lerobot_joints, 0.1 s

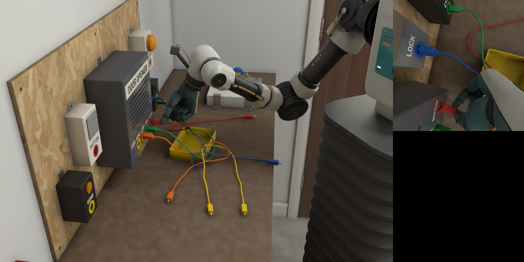R joints 16 24 111 11 -100 149, 509 -386 126, 80 18 -57, -37 -61 -70, 0, tips 6 39 122, 16 54 125, 6 45 63, -10 43 56, -22 41 51. Torso joints 388. Base. Camera 792 683 700, -30 -82 -49, -93 35 -2
{"j1.pos": 15.6, "j2.pos": 24.1, "j3.pos": 110.6, "j4.pos": 10.9, "j5.pos": -99.8, "j6.pos": 148.7, "grip.pos": 0, "thumb_x.pos": 5.7, "thumb_y.pos": 39.3, "thumb_z.pos": 122.3, "index_x.pos": 16.3, "index_y.pos": 54.5, "index_z.pos": 125.1, "middle_x.pos": 6.4, "middle_y.pos": 45.1, "middle_z.pos": 63.1, "ring_x.pos": -9.8, "ring_y.pos": 43.2, "ring_z.pos": 56.2, "little_x.pos": -22.1, "little_y.pos": 41.4, "little_z.pos": 51.3, "t1.pos": 388.2, "forward.pos": 0.0, "left.pos": 0.0, "turn_left.pos": 0.0}

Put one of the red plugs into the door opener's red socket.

{"j1.pos": 16.4, "j2.pos": 23.8, "j3.pos": 109.5, "j4.pos": 10.5, "j5.pos": -99.2, "j6.pos": 148.4, "grip.pos": 0, "thumb_x.pos": 15.5, "thumb_y.pos": 46.3, "thumb_z.pos": 121.0, "index_x.pos": 17.3, "index_y.pos": 46.3, "index_z.pos": 122.1, "middle_x.pos": 6.3, "middle_y.pos": 45.1, "middle_z.pos": 63.1, "ring_x.pos": -9.9, "ring_y.pos": 43.4, "ring_z.pos": 55.9, "little_x.pos": -21.8, "little_y.pos": 41.3, "little_z.pos": 52.0, "t1.pos": 388.2, "forward.pos": 0.1, "left.pos": 0.0, "turn_left.pos": 0.0}
